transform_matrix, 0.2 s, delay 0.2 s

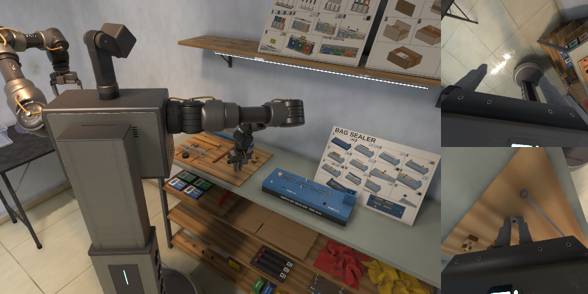R 351 -452 27, 20 8 -98, -38 93 0, 16. L 534 381 358, 0 0 -100, 0 -100 0, 110. Base. Camera -819 -331 864, 86 -2 -52, -3 -100 -1
right matrix: -0.905 -0.376 0.196 0.351 -0.368 0.926 0.079 -0.452 -0.211 -0.001 -0.977 0.027; gripper: 0.016
left matrix: 1.000 0.000 0.000 0.534 0.000 -1.000 0.000 0.381 0.000 0.000 -1.000 0.358; gripper: 0.110
base: 0.000 0.000 0.000

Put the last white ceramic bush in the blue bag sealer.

right matrix: -0.906 -0.376 0.197 0.350 -0.367 0.927 0.079 -0.455 -0.213 -0.001 -0.977 0.039; gripper: 0.013
base: 0.000 0.000 -0.001
